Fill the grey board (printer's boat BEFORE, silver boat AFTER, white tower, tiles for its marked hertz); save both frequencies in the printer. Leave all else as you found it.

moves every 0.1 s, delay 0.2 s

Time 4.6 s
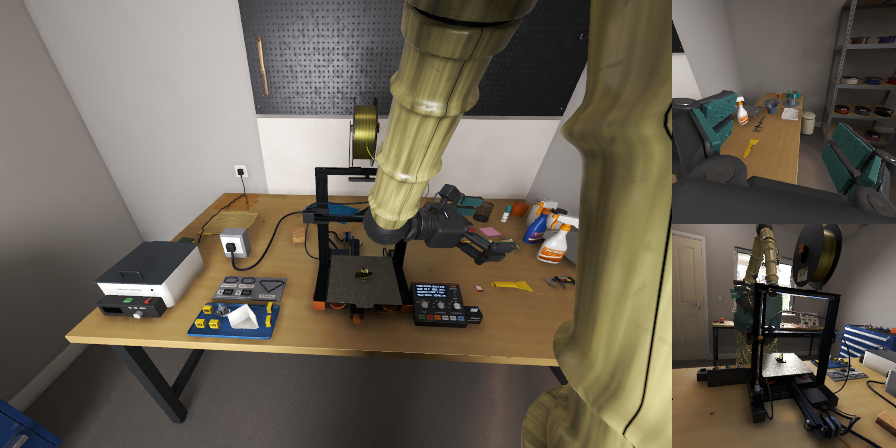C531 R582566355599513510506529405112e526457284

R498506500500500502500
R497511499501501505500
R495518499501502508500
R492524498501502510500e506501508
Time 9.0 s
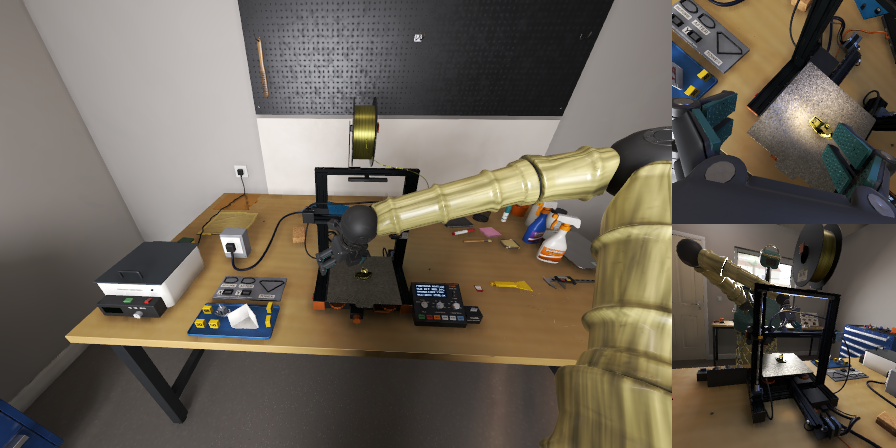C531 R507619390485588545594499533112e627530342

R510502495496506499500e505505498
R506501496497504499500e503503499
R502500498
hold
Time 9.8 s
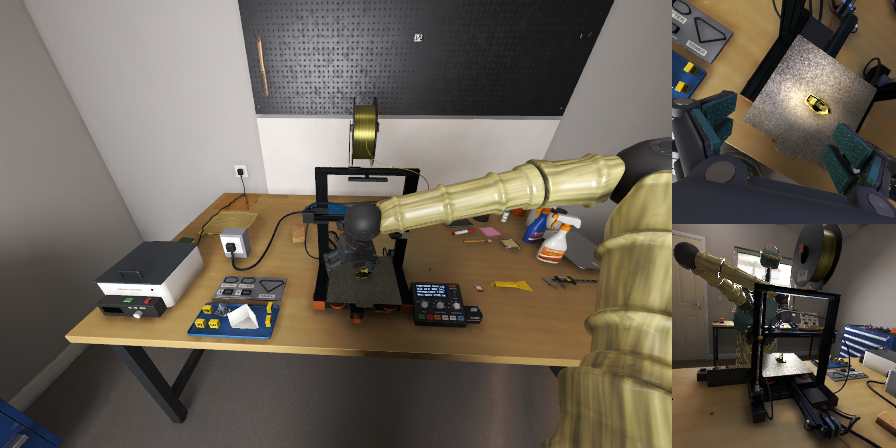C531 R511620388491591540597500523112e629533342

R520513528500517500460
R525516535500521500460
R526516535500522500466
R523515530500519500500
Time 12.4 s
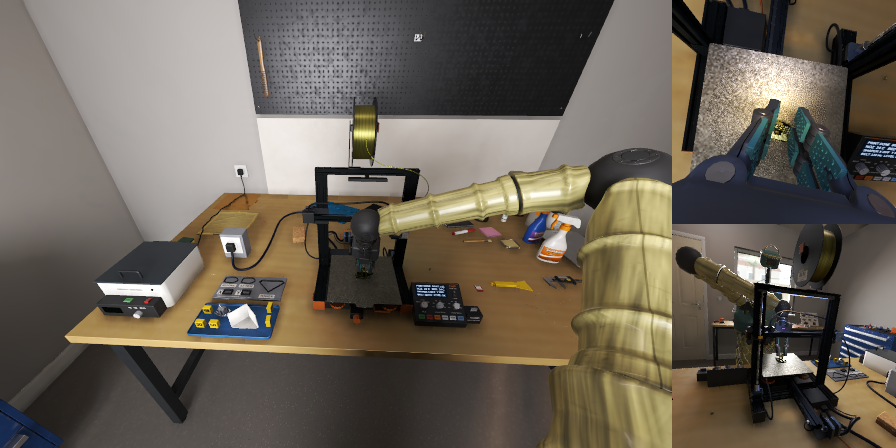C531 R527634408509592539598500479022e627537346

R467495492500499500500
R454499488
R445500485500498500500
R441499484
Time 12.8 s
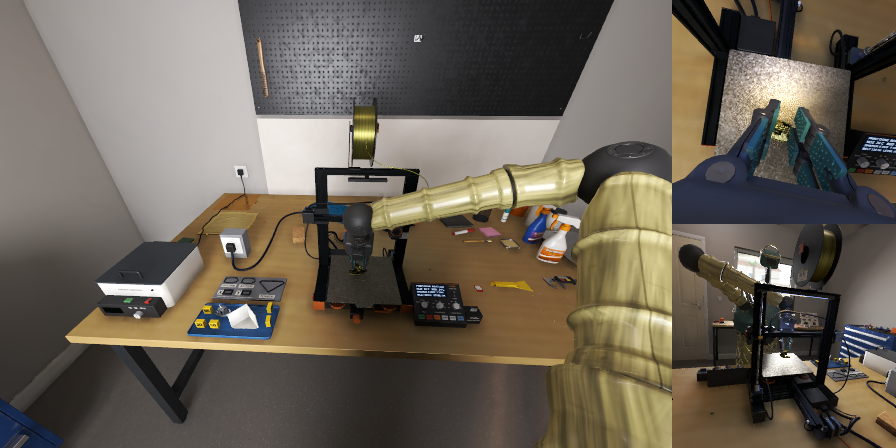C531 R517630405508592539598500480022e616533352

R440500485501498500500
R439501488500498501500
R439504493500498501500e444498519
R438504498500498501500e443503518
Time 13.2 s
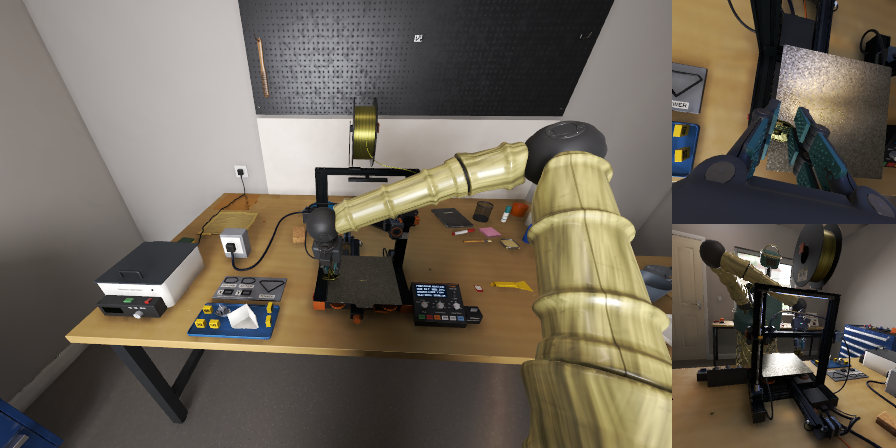C531 R492630400508591540598499482022e592527362

R439507503500497501500
R440508508
R441509513501498501500
R442511516501498500500
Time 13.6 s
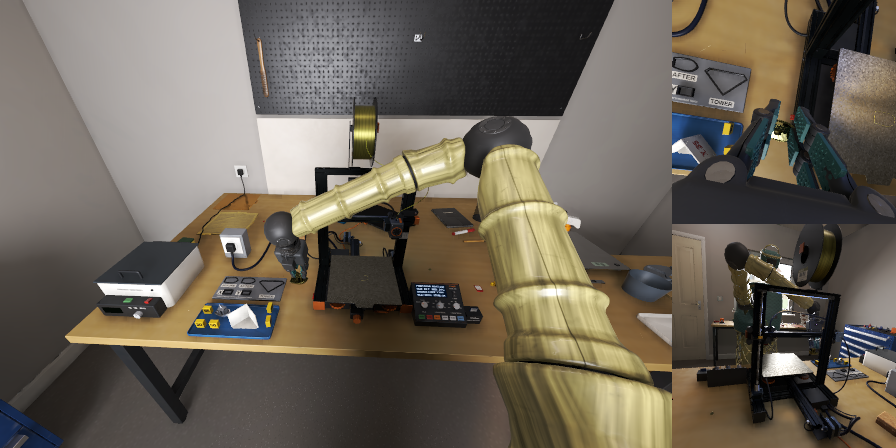C531 R466633400506592539599500485022e567529369

R442511518500497500500
R443511519
R443511519501498501500
R443511519501498501500
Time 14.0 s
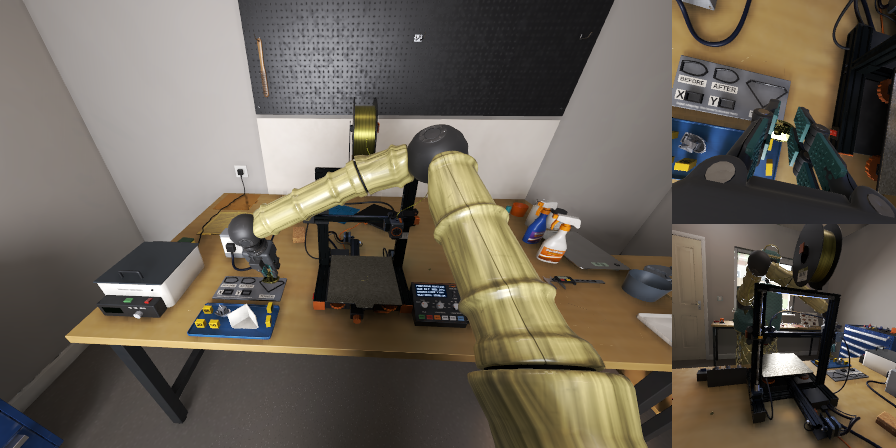C531 R441637407506592539599499488022e543535372

R443511519501498501500
R444511519501497501500
R448510518
R457508515501498501500
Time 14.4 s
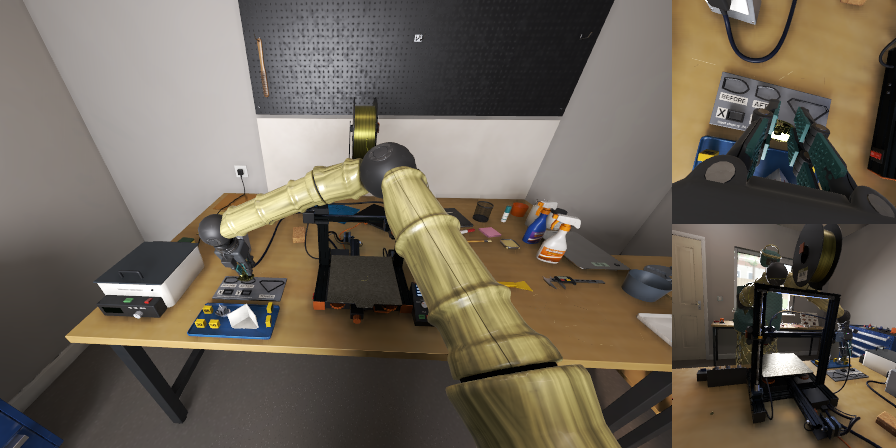C531 R416642415505592539600499490022e520545372

R469507511
R484508507
R494507505
R499507503
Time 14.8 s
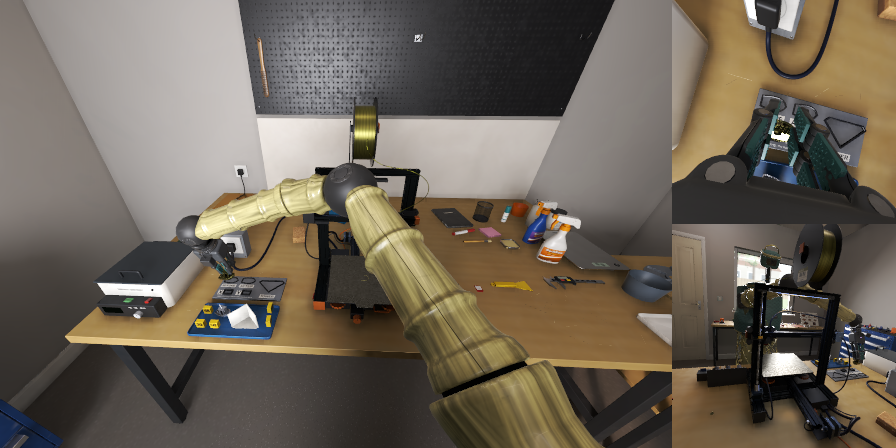C531 R399646420503592539600500492022e506552370

R500504502
hold
R501499500
hold
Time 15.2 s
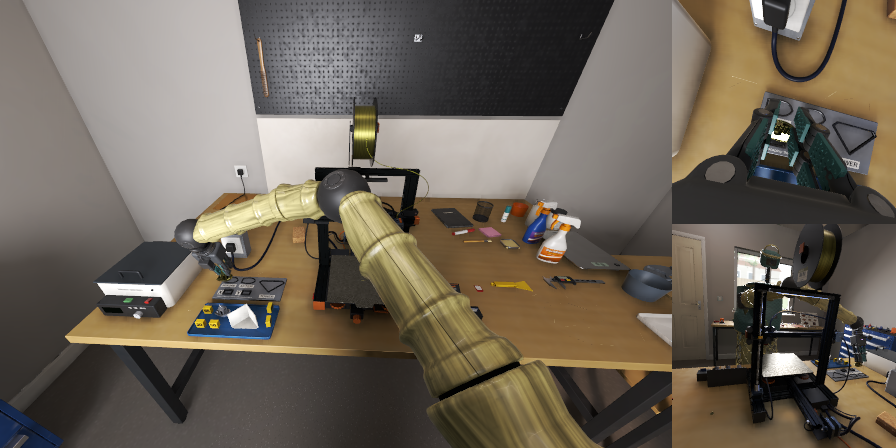C531 R398649421503592540600500493022e505554370

hold
R500500500
hold
R500500500
hold
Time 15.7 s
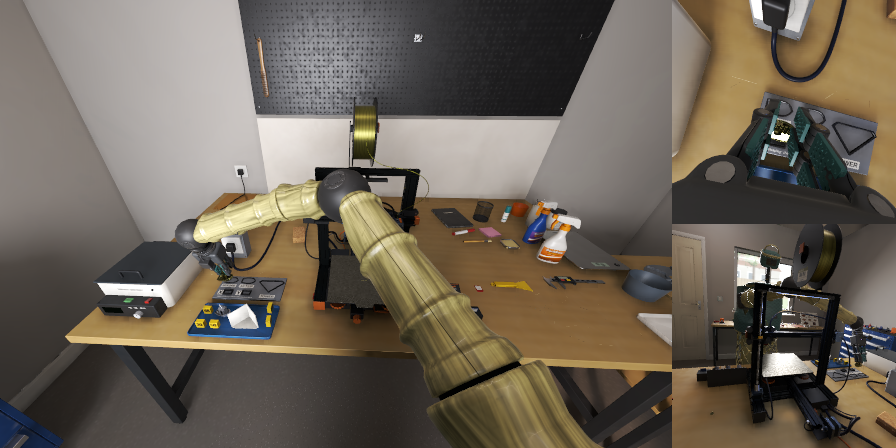C531 R398649421503592540600500493022e506554370

hold
R501503507
R501507514500499500500
R501510519
R501512520499499500500
R500513514
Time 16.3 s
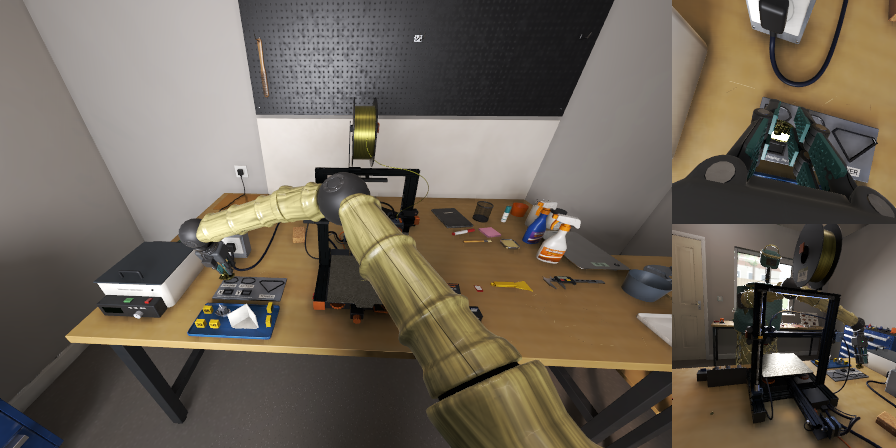C531 R399651426503592540600500493022e505557370

R500513506
R500511501
R500507500
R500505500
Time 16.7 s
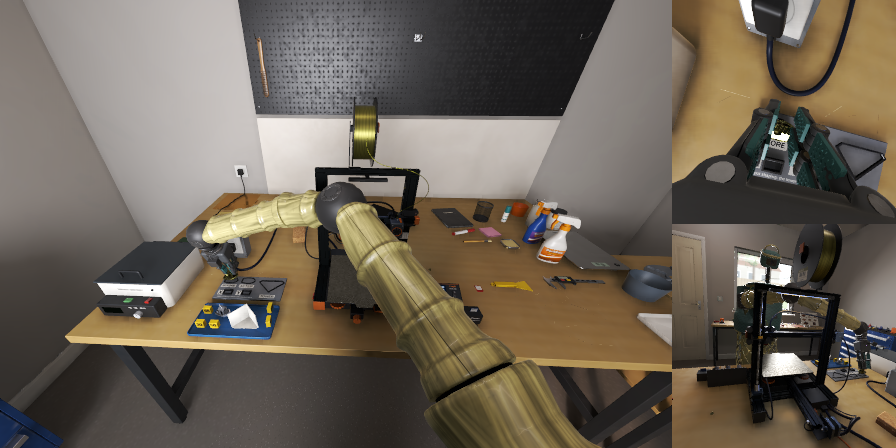C531 R399657430502592539600500494022e504562371

R500505500
hold
hold
R500500500
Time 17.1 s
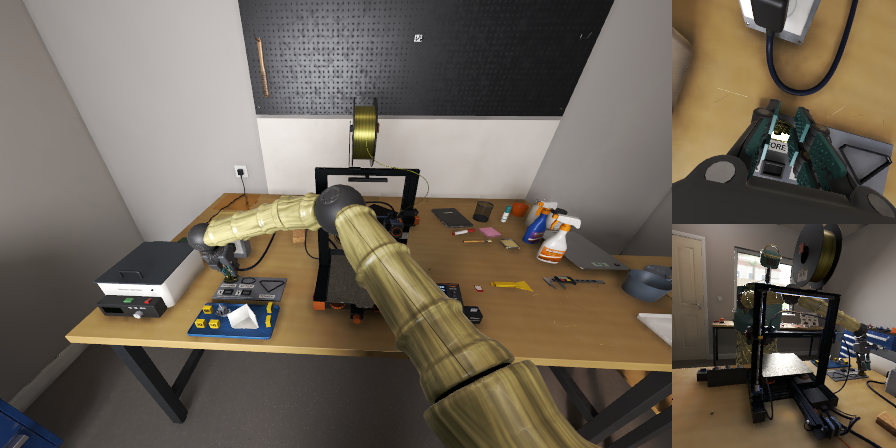C531 R399659430502592539600500494022e504563371

hold
hold
hold
R500500500500500500514
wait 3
R500496499
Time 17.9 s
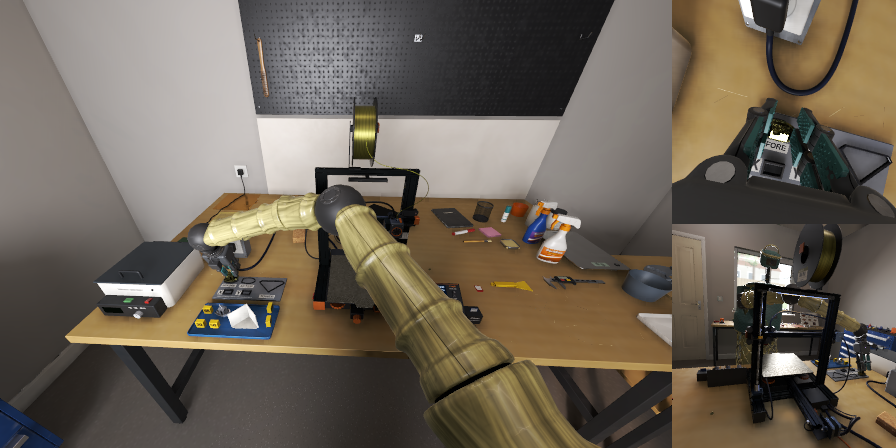C531 R399659431502592539600500494036e504563371

R500487499
R501480497
R502479489
R503484478
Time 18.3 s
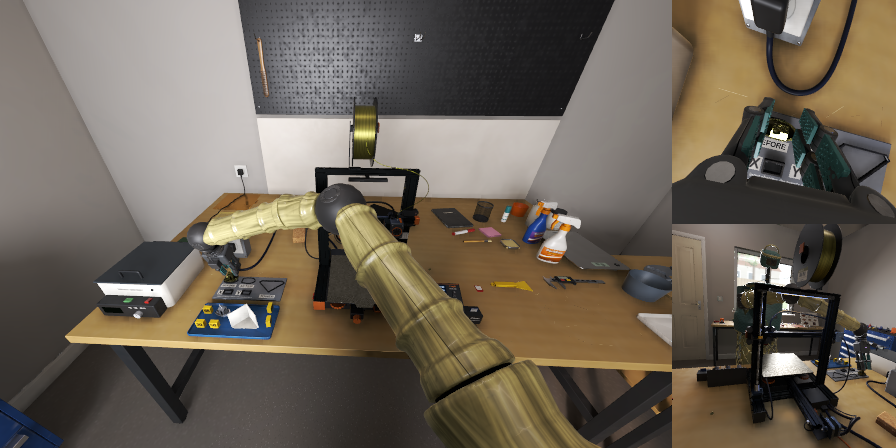C531 R399655430502592539600500494036e505560371

R504489464501500500500
R505493452
R507493444
R508493440501501499500
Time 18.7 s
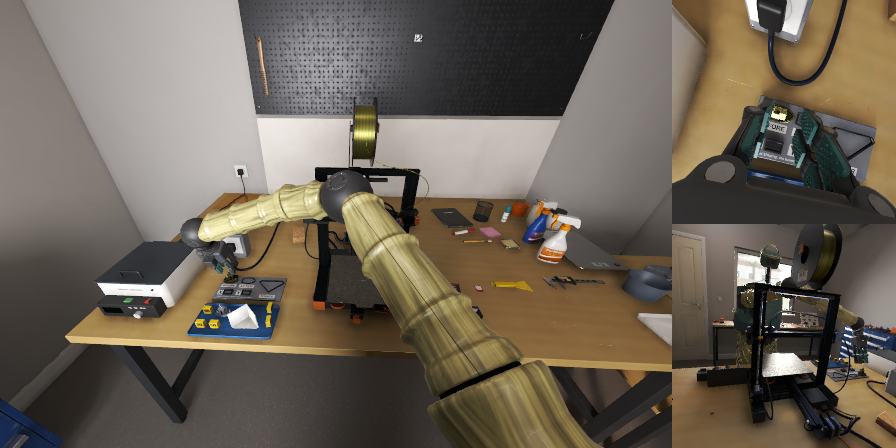C531 R400649418502592540600500494036e509551370

R508493439
R507494441
R506495450
R505497462500501500500
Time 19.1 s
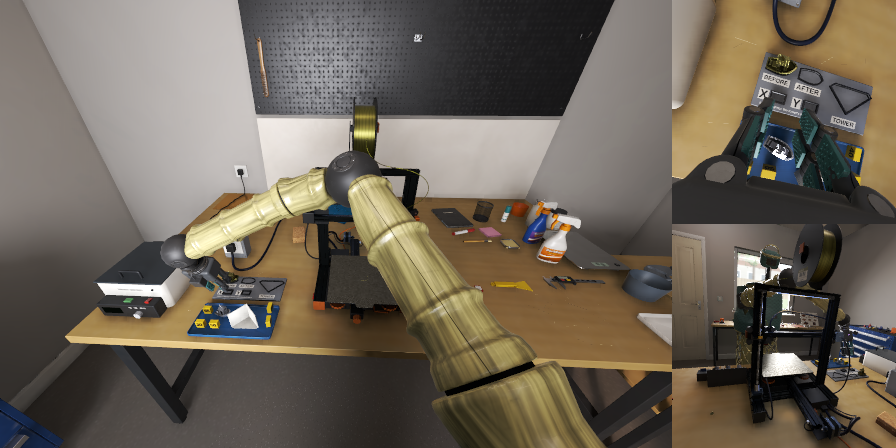C531 R403646393502591542600500494036e510541368

R503502477
R501506489
R500508496
R500506499
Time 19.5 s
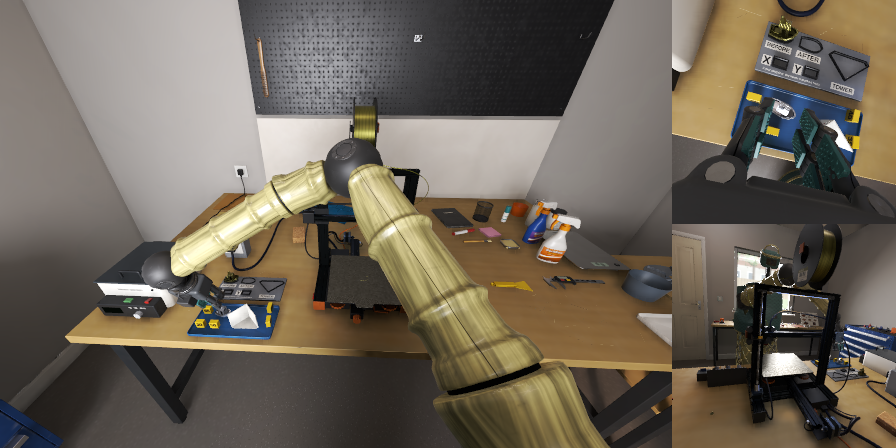C531 R405646380503591542600500493036e509538367

hold
hold
hold
hold
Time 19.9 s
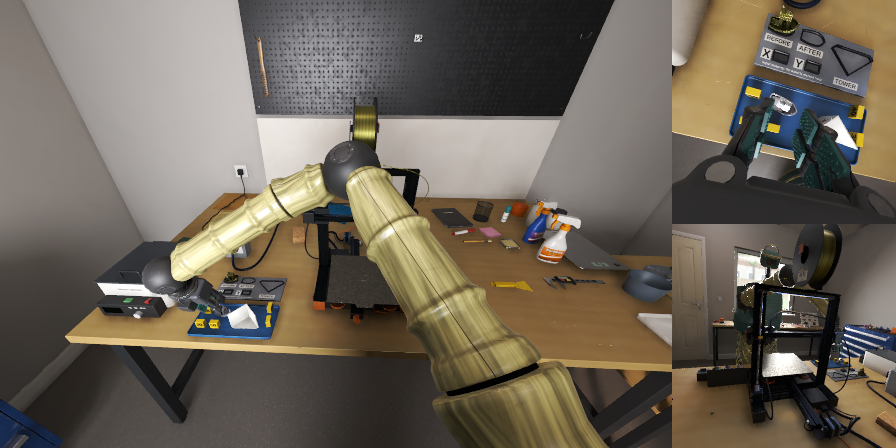C531 R405648379503591542600500493036e509539367

R500504508500505500500
R501509517500511500500
R502513523500516500500
R503515525500517500500
R502517518500513500500
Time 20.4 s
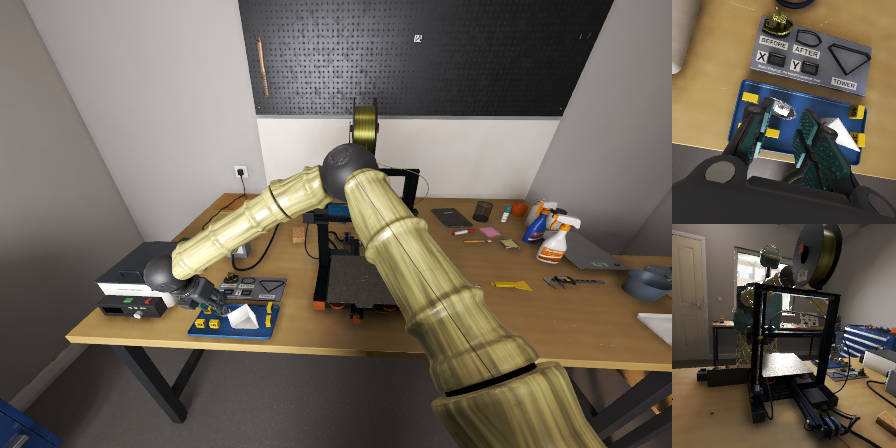C531 R405650384507591541598500482036e506542367

R501518509500507500500
R500516502
R500510501
R500505500
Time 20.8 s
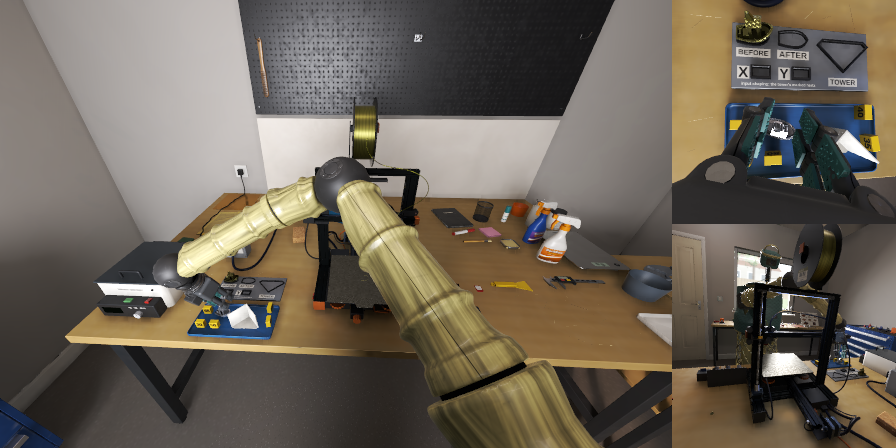C531 R406658390514591539594500466036e504548368

hold
hold
hold
hold
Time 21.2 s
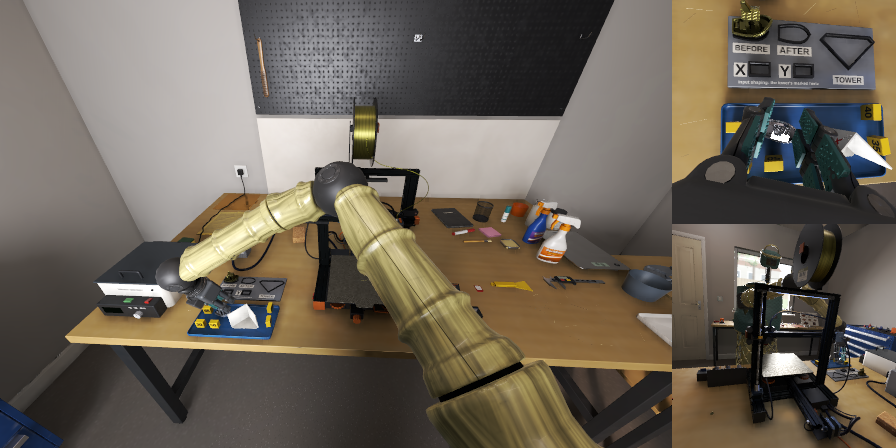C531 R406660390514591539594500467036e503549368

R500500500500500500481
hold
hold
hold
R501499499
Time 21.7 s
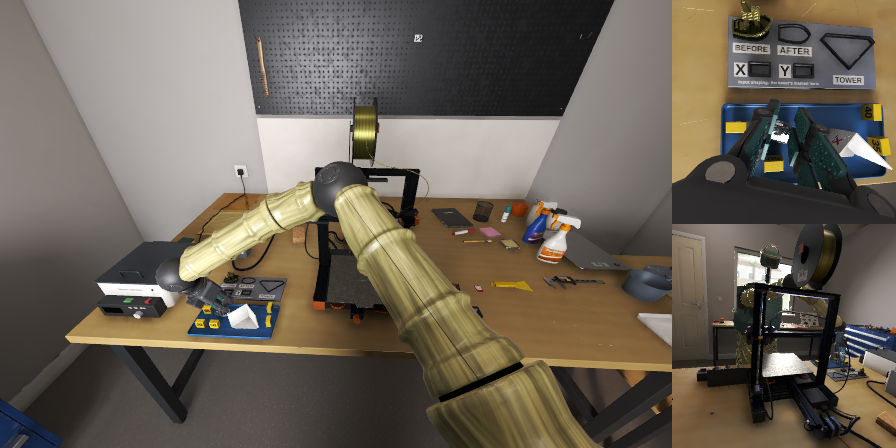C531 R406660390514591539594500467022e503549368

R501492500500500500494
R500485501
R502483507500498500500
R505486516500496500500
R509488528500493500500
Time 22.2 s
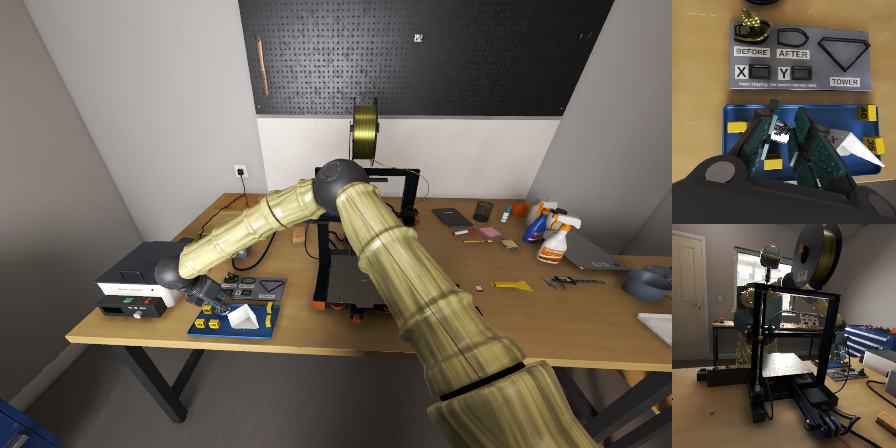C531 R406656391514591539594500467022e505546368

R512488538500490500500
R514488543500487500500
R514487544501487500500
R512489538501489500500
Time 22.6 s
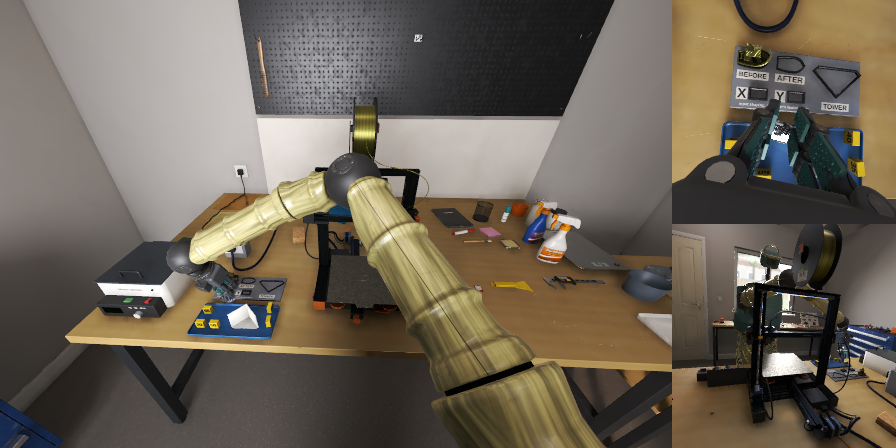C531 R411650404509591540598500479022e514545371

R509493529500492500500
R505499517500495500500
R502504508
R501506502
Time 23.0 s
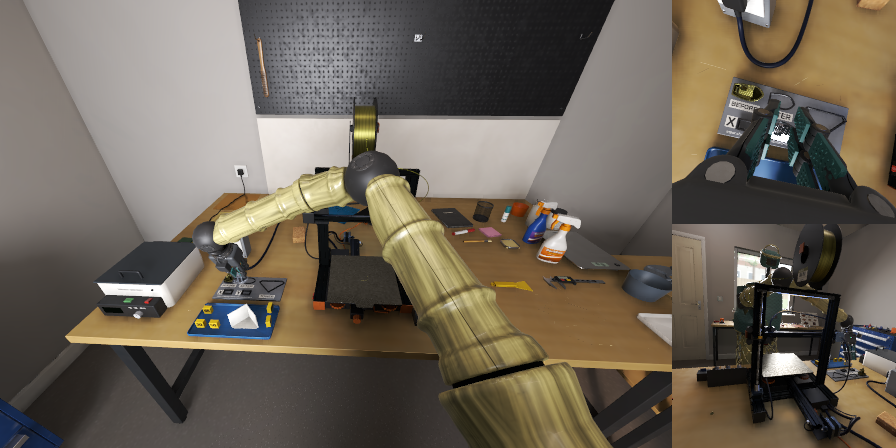C531 R415647418503591541600500493022e521545373

R500505500
R500503499
hold
hold
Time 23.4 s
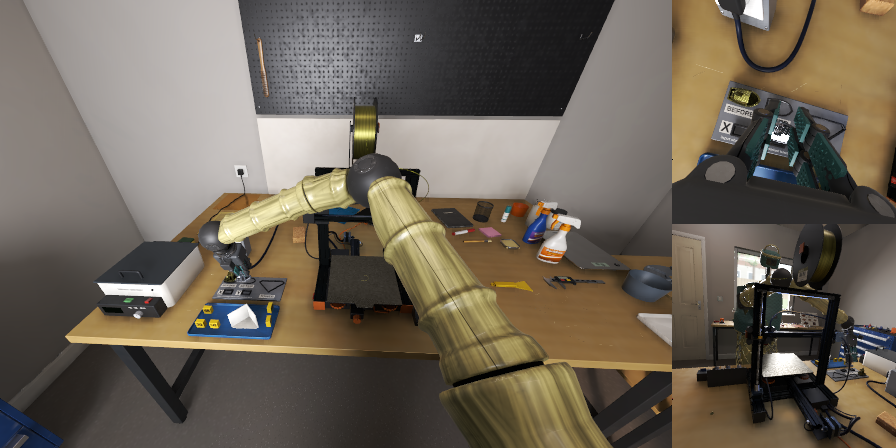C531 R416649419503591541600500494022e521547373

hold
hold
R500502508
R501506516
R501509521499500500500
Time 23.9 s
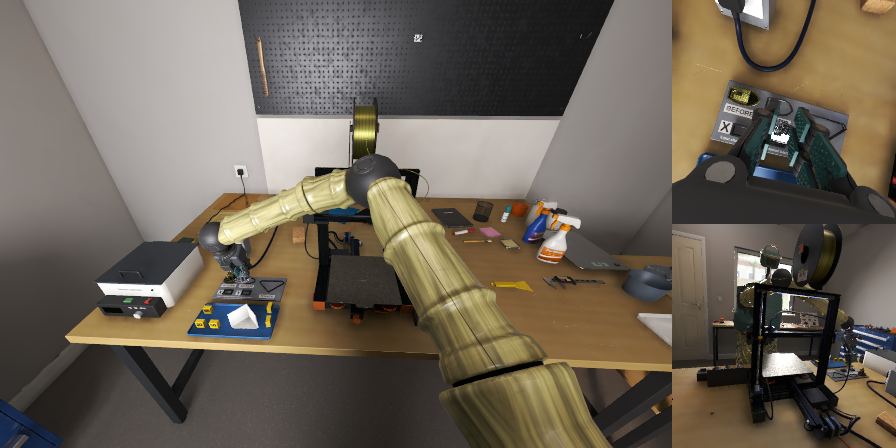C531 R416649421503591542600500494022e521547373

R501511522
R500512516499500501500
R500513508
R500511502
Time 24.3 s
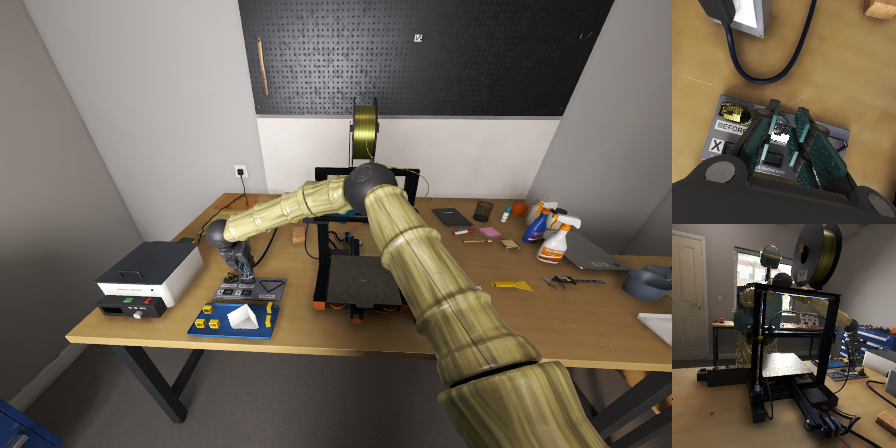C531 R416654429502592540600500494022e520553374

R500508500
R500505500
R500504500
hold
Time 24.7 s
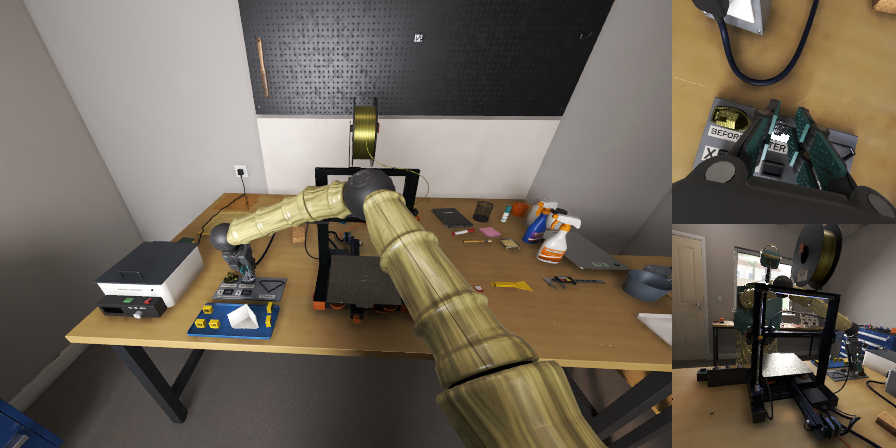C531 R416658430502592540600500494022e520555375

R499501499
hold
hold
hold
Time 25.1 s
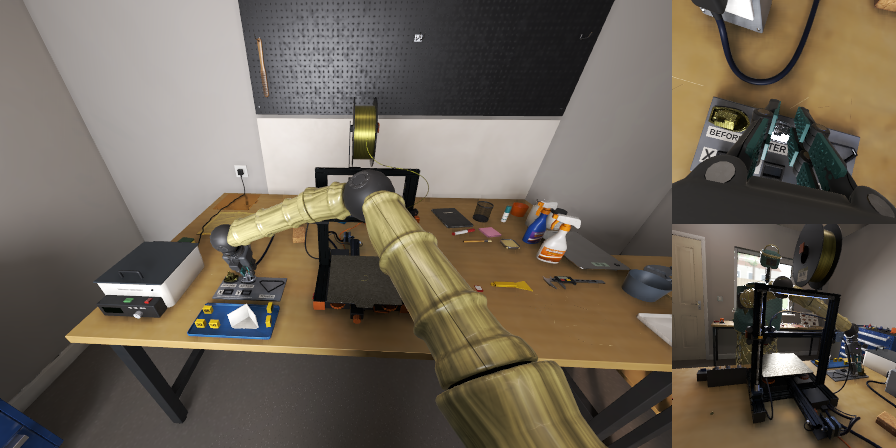C531 R416659430502592540600500494022e520556375

hold
R500500500500500500514
hold
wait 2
R500494499
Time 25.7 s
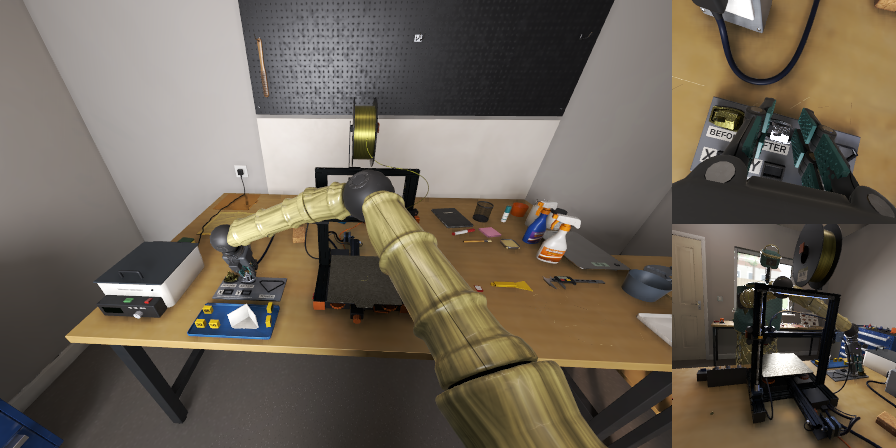C531 R416659430502592540600500494036e520556375

R500485499
R500479496499502500500
R501479488498505501500
R502485476495510502500
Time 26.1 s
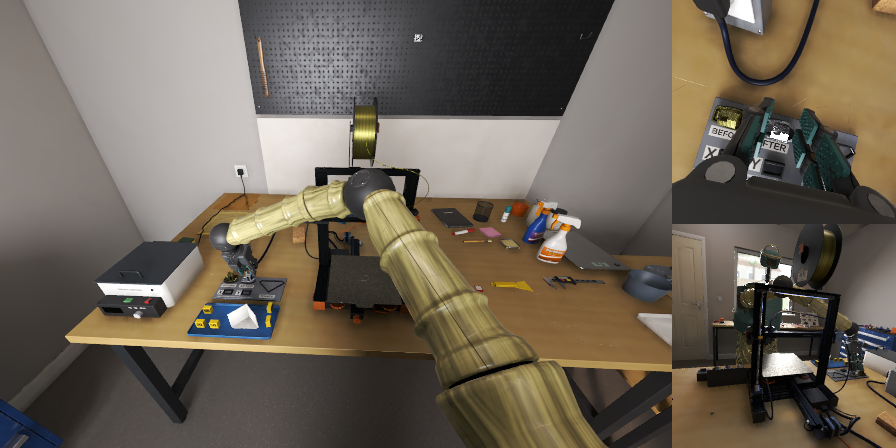C531 R416655429502592540600500494036e520553374

R503491463492516503500
R502494451489521505500
R502496443487524506500
R503496439486525506500
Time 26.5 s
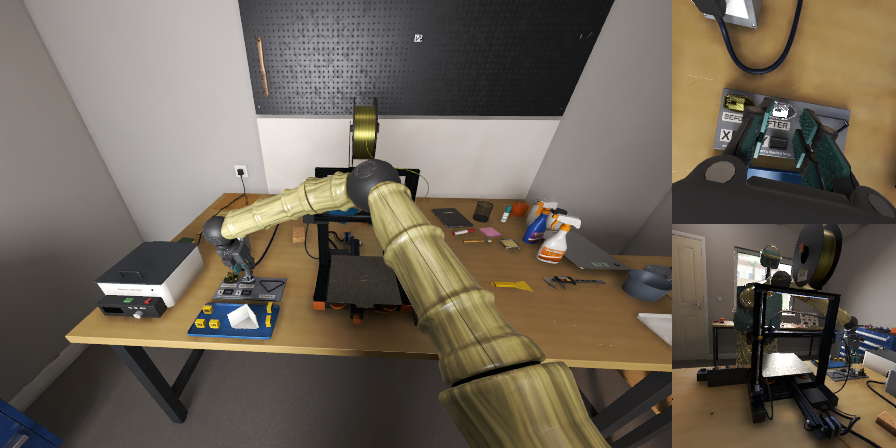C531 R417649417505595531597503476036e523548374

R503496438486526506500
R503496443487524505500e513501503
R502496452488521504500
R501499466491515503500
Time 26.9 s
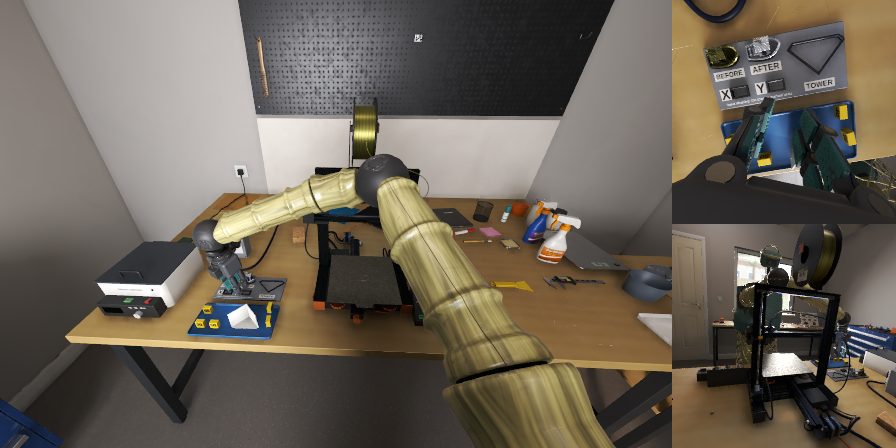C531 R418647392503599512581504442036e528547374

R501504481495508502500
R500507491497504501500
R500507496
R500505499
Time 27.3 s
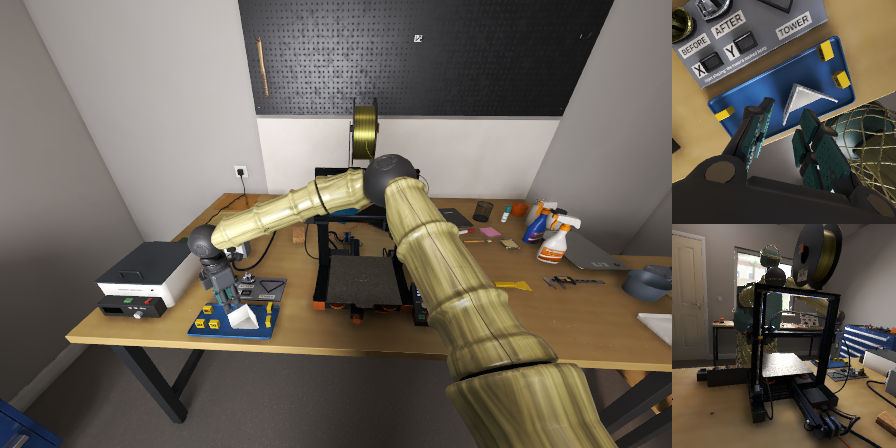C531 R418648380500600502569501428036e531548375

hold
hold
hold
R504507503500501500488
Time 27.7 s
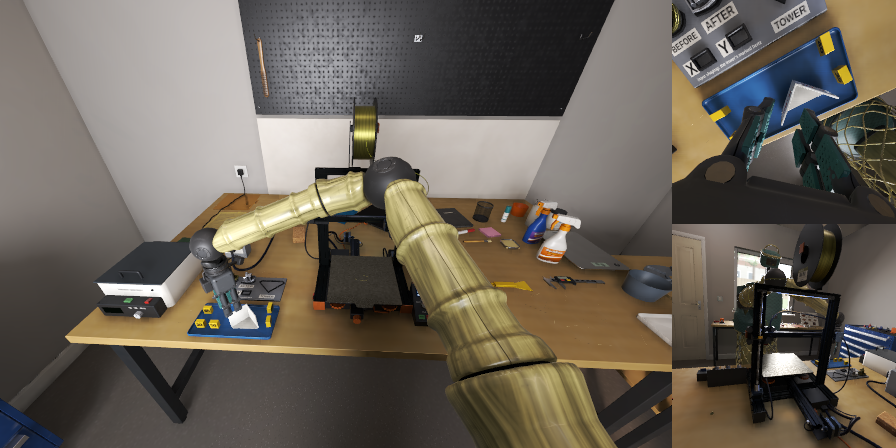C531 R418649379500600500568500427036e530549375

R508514505
R508520505
R504521503
R501517501
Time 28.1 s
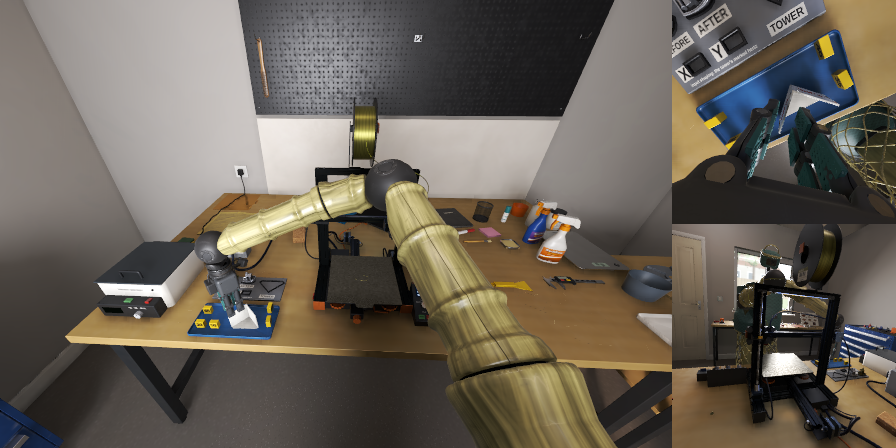C531 R421654381500600500568500426024e532551376

R501512500
R501506500
hold
hold
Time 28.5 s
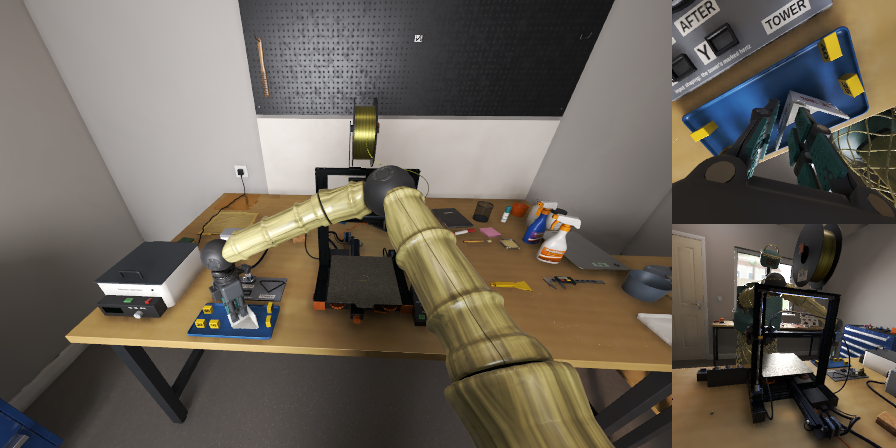C531 R421660381500600500568500426024e531554377

hold
hold
R499499499
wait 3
R500500500500501500476
